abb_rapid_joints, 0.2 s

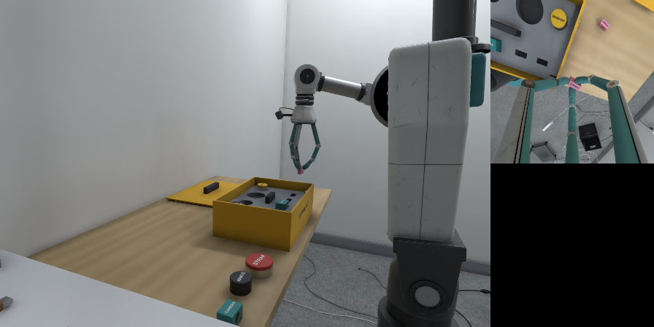R joints 104 99 -86 120 -86 102 -64, 333 -440 147, 1 -1 -100, -9 -100 1, 13, tips 0 -13 199, 11 7 199, -11 6 199. Torso joints 283. Base. Camera 79 539 343, 42 -89 -19, -90 -43 2
MoveAbsJ [103.9,99.3,-85.9,119.8,-85.9,101.5,-64.2], vmax, fine, tool0;
g_MoveTo 12.9;
Set_thumb [0.0,-13.2,199.0];
Set_index [11.5,6.6,199.2];
Set_middle [-10.5,6.0,199.3];
Set_torso [283.0];
Set_base [0.0,0.0,0.0];

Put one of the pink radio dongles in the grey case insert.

MoveAbsJ [102.6,93.8,-84.9,126.5,-83.4,100.3,-58.8], vmax, fine, tool0;
g_MoveTo 0.0;
Set_thumb [0.0,-9.1,197.7];
Set_index [4.1,3.0,197.0];
Set_middle [-3.5,2.6,196.6];
Set_base [0.0,0.1,0.0];
